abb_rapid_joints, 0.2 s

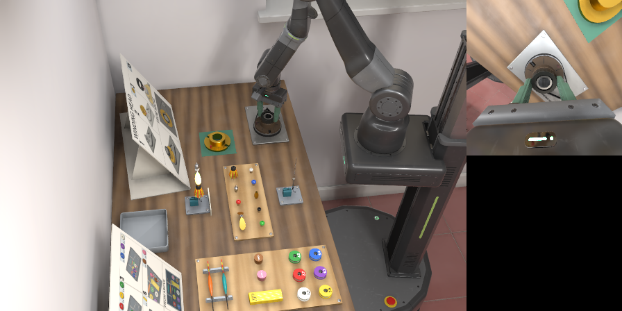R joints 15 47 109 1 25 101, 415 -160 68, 0 1 -100, 90 -44 0, 51. Torso joints 528. Camera 466 1254 1341, 4 -69 -72, -100 -5 0
MoveAbsJ [14.7,46.7,108.5,0.6,24.9,100.8], vmax, fine, tool0;
g_MoveTo 50.8;
Set_torso [528.2];

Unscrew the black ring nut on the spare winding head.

MoveAbsJ [14.7,46.5,108.7,1.1,24.6,70.6], vmax, fine, tool0;
g_MoveTo 40.9;
